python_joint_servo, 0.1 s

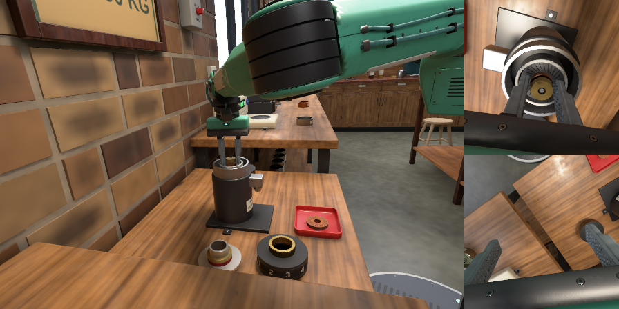R joints 107 17 -79 110 111 -99 96, 424 20 467, 0 0 -100, 0 100 0, 110. L joints 75 65 -85 106 81 -83 -21, 546 376 190, 0 0 -100, 89 46 0, 32. Torso joints 696. Camera 119 901 429, 59 -74 -32, -79 -61 -6
right.servo_j([1.872, 0.294, -1.385, 1.917, 1.938, -1.720, 1.679])
right.gripper.move(0.110)
left.servo_j([1.303, 1.127, -1.481, 1.848, 1.416, -1.451, -0.371])
left.gripper.move(0.032)
torso.move(0.696)

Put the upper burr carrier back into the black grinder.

right.servo_j([1.873, 0.293, -1.385, 1.919, 1.938, -1.720, 1.680])
left.servo_j([1.330, 1.154, -1.457, 1.866, 1.446, -1.492, -0.358])
left.gripper.move(0.034)
